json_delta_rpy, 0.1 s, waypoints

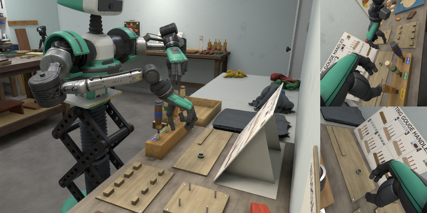R 561 -219 155, 0 0 -100, 78 62 0, 34, tips 15 22 125, 24 71 126, 6 71 126, -10 41 66, -21 39 59. L 446 -28 267, 1 -1 -100, -70 72 -1, 36, tips 14 -21 124, 24 -72 125, 6 -72 125, -9 -40 66, -22 -39 59. Base. Camera 901 -1038 524, -43 84 -32, 89 45 0

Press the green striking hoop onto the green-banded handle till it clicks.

{"right": {"position": {"x": 41.3, "y": 54.1, "z": -59.6}, "rotation": {"roll": -0.1, "pitch": -0.2, "yaw": -3.5}, "thumb": {"thumb_x": 0.1, "thumb_y": -0.1, "thumb_z": 0.0}, "index": {"index_x": 0.0, "index_y": 0.1, "index_z": 0.0}, "ring": {"ring_x": 0.0, "ring_y": 0.1, "ring_z": 0.0}, "little": {"little_x": 0.1, "little_y": 0.1, "little_z": -0.9}}, "left": {"position": {"x": -3.3, "y": 89.3, "z": 2.7}, "rotation": {"roll": 0.3, "pitch": 0.3, "yaw": 1.1}, "thumb": {"thumb_x": 0.1, "thumb_y": 0.1, "thumb_z": 0.0}, "ring": {"ring_x": 0.0, "ring_y": 0.0, "ring_z": 0.1}, "little": {"little_x": 1.0, "little_y": -0.1, "little_z": 0.4}}, "base": {"forward": 0.1, "left": -0.1, "turn_left": 0.1}}
